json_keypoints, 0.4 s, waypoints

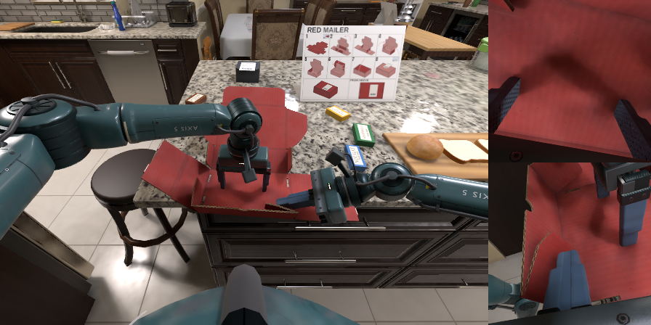R 389 -87 962, 11 88 -47, 99 -13 0, 0. L 472 2 930, 4 0 -100, 9 100 0, 99. Base. Head 0 43. Camera 109 1 1349, 73 0 -68, 0 -100 0
{"right": {"points": [375.8, -191.8, 1019.0, 379.2, -85.4, 962.5, 399.1, -88.0, 962.5]}, "left": {"points": [466.7, 2.1, 1049.9, 477.4, 61.1, 930.1, 466.7, -57.6, 929.9]}, "base": [0.0, 0.0, 0.000], "head": [0.000, 0.751]}

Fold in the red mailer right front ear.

{"right": {"points": [370.7, -184.4, 1011.7, 374.0, -78.1, 955.3, 393.8, -80.6, 955.2]}, "left": {"points": [466.7, 1.3, 1034.4, 477.2, 62.0, 915.2, 466.7, -57.5, 913.9]}, "base": [-0.1, 0.1, 0.000]}
